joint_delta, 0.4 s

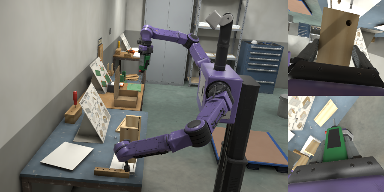R joints 151 54 45 95 81 120 28, 480 -330 463, 0 0 -100, -64 -77 0, 46. L joints 58 66 95 80 132 77 50, 495 259 152, 2 -91 -42, 100 2 0, 90. Torso joints 827. Base. Camera 355 1509 878, 6 -94 -33, -99 -9 7

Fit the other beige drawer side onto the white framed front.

R502500500501500501500490 L491489497484506503486490 B500500500
